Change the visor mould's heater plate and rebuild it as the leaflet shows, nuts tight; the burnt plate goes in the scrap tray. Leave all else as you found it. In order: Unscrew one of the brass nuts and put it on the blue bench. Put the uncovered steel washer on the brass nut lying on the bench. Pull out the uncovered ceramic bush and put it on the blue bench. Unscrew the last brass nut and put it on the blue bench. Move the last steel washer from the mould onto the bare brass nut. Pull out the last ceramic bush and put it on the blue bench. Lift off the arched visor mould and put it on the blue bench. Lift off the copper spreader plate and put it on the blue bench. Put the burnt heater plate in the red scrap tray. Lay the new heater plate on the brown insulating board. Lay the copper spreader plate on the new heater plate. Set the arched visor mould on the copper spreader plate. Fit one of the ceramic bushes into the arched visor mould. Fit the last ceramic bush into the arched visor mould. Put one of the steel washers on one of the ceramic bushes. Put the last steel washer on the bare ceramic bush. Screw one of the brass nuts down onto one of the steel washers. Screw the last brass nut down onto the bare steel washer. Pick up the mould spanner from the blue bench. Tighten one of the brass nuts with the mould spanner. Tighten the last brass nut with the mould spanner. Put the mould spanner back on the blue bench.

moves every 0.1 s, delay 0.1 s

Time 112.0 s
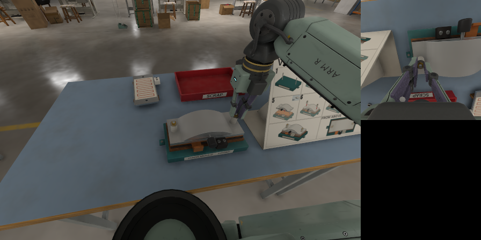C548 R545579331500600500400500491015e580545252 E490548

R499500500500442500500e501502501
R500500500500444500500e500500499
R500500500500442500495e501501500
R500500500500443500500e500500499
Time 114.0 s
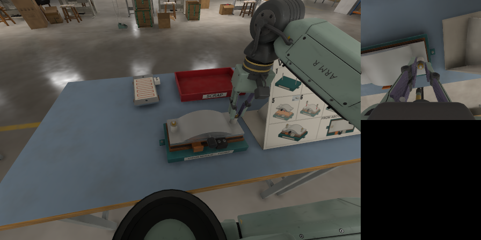C548 R545579331500600500599500488020e580548254 E490548

R500500500500558500500e495488493
R500500500500557500500e499499498
R500500500500557501500e502505500
R499500500500556500500e501501499
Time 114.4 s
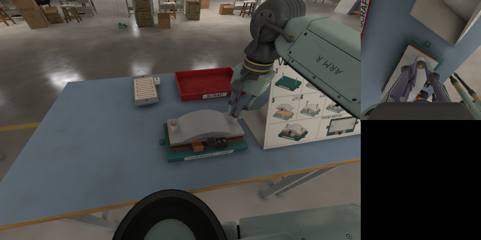C548 R545579331500600500560499420020e578541250 E490548

R499500500500557500500e501501500
R499500500500556500500e500500499
R500500500500556500500e500501500
R500500500500556500500e500500500
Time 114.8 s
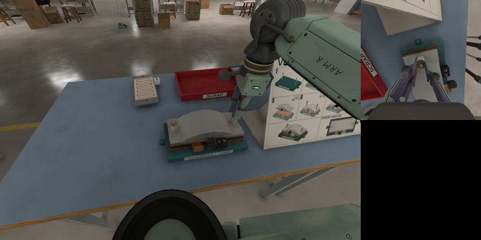C548 R545579331500600500483500401020e578542251 E490548

R500500500500557500500e501501500
R500500500500558500500e501501501
R499500500500556500500e500500500
R499500501500557500500e499498500
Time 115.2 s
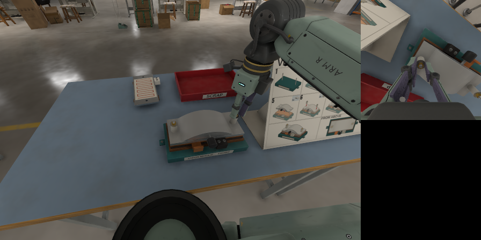C548 R545579331500600500418500443020e579542251 E490548

R500500501500557500500e499499500
R500500500500553501500e501503502
R500500500500535501500e502505502
R500500500500515500500
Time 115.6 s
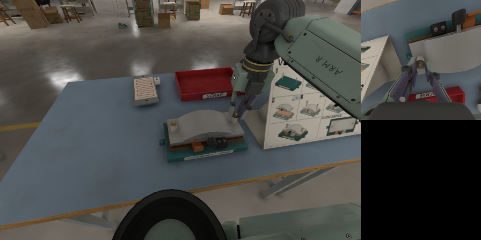C548 R544579331500600500401500515020e578542251 E490548

hold
hold
R500500500500478500488
R500500500500455500500e505513506
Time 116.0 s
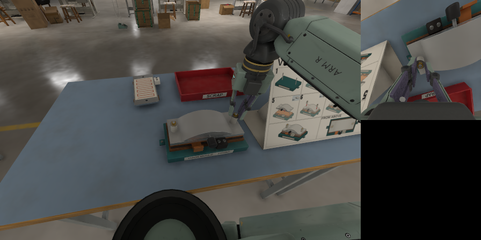C548 R545579331500600500402500521020e579543251 E490548

R500500500500444500500e503507503
R500500500500443500500e500499499
R500499500500443500500e499497498
R500499500500444500500e501502500
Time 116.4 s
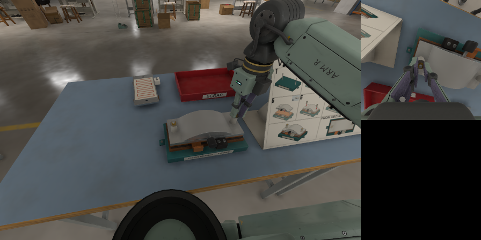C548 R545579331500600500417500445012e580546253 E490548

R500499500501443500495e500501499
R500499500501443500500e501502500
R500499500500443500500e500500500
R500499500500443500500e500499500
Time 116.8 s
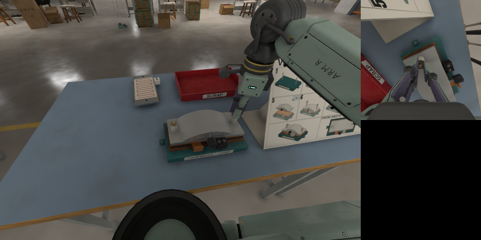C548 R545579331500600500482500402012e580546252 E490548

R500499500500443500500e501503501
R500499500500442500500e500500500
R500499501500443500500e498495499
R501499501500443500500e500499499
